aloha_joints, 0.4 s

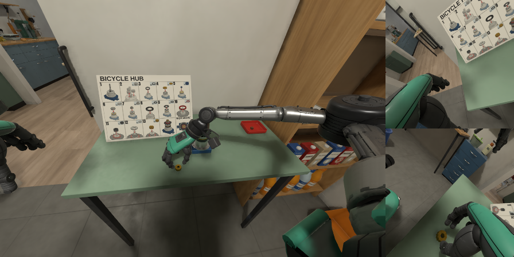R joints 104 62 -108 112 113 -48 -44, 441 -135 38, 0 -1 -100, 14 99 -1, 32, tips 15 23 124, 23 70 125, 6 71 125, -10 41 66, -21 39 60. L joints 60 59 -30 132 59 -101 51, 451 213 194, 0 0 -100, -100 0 0, 96, tips 15 12 123, 21 -106 124, 4 -106 125, -13 -107 122, -28 -104 102. Torso joints 232. Base. Camera 144 -37 446, 71 -36 -61, -41 -91 6
[1.040, 1.022, -0.524, 2.297, 1.027, -1.765, 0.884, 1.00, 0.015, 0.012, 0.123, 0.021, -0.106, 0.124, 0.004, -0.106, 0.125, -0.013, -0.107, 0.122, -0.028, -0.104, 0.102, 1.818, 1.079, -1.886, 1.957, 1.973, -0.832, -0.769, 0.33, 0.015, 0.023, 0.124, 0.023, 0.070, 0.125, 0.006, 0.071, 0.125, -0.010, 0.041, 0.066, -0.021, 0.039, 0.060, 0.232, 0.000, 0.000, 0.000]

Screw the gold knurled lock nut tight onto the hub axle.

[1.040, 1.022, -0.524, 2.297, 1.027, -1.765, 0.885, 1.00, 0.015, 0.012, 0.123, 0.021, -0.106, 0.124, 0.004, -0.106, 0.125, -0.013, -0.107, 0.122, -0.028, -0.104, 0.102, 1.796, 1.077, -1.892, 1.951, 1.961, -0.812, -0.776, 0.33, 0.015, 0.024, 0.124, 0.023, 0.070, 0.125, 0.006, 0.070, 0.125, -0.010, 0.040, 0.066, -0.021, 0.039, 0.059, 0.232, 0.000, 0.000, 0.000]
